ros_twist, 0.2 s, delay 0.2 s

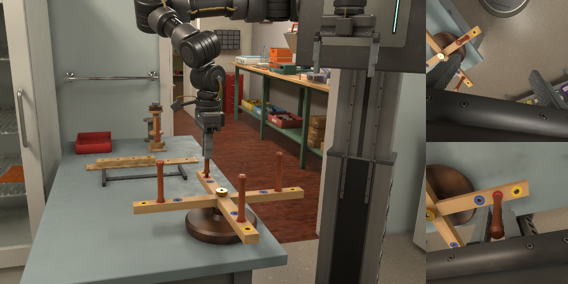R 363 -334 971, 0 0 -100, -71 -70 0, 18. L 317 -1 1215, 0 0 -100, 0 100 0, 110. Base. Camera 1265 197 1300, -84 -48 -27, -50 87 1

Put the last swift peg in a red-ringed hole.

right_twist: {linear: {x: 0.000, y: 0.000, z: -0.024}, angular: {x: 0.00, y: 0.00, z: 0.00}}
right_gripper: {position: 0.000}
left_twist: {linear: {x: 0.000, y: 0.000, z: 0.000}, angular: {x: 0.00, y: 0.00, z: 0.00}}
left_gripper: {position: 0.110}
cmd_vel: {linear: {x: 0.000, y: 0.000}, angular: {z: 0.00}}
